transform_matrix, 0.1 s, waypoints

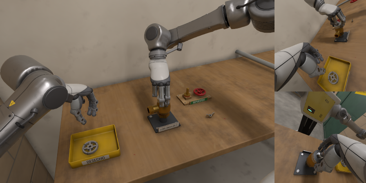R 536 43 126, 1 -1 -100, -94 34 -1, 54, tips 13 16 134, 25 86 135, 7 86 135, -11 43 71. L 504 325 152, 0 -1 -100, -78 63 -1, 25, tips 15 -30 135, 25 -71 135, 7 -71 135, -11 -43 71. Base. Camera 57 262 510, 81 -20 -55, -29 -96 -7
right matrix: -0.341 -0.940 0.010 0.536 -0.940 0.341 -0.013 0.043 0.009 -0.014 -1.000 0.126; gripper: 0.054; thumb: 0.013 0.016 0.134; index: 0.025 0.086 0.135; middle: 0.007 0.086 0.135; ring: -0.011 0.043 0.071
left matrix: -0.626 -0.780 0.000 0.504 -0.780 0.626 -0.008 0.325 0.006 -0.005 -1.000 0.152; gripper: 0.025; thumb: 0.015 -0.030 0.135; index: 0.025 -0.071 0.135; middle: 0.007 -0.071 0.135; ring: -0.011 -0.043 0.071
base: 0.000 0.000 0.000

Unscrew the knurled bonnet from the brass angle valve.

right matrix: -0.942 -0.335 0.004 0.535 -0.335 0.942 0.001 0.043 -0.004 0.000 -1.000 0.127
left matrix: -0.631 -0.776 0.002 0.504 -0.776 0.631 0.003 0.324 -0.004 0.001 -1.000 0.152; middle: 0.007 -0.070 0.135
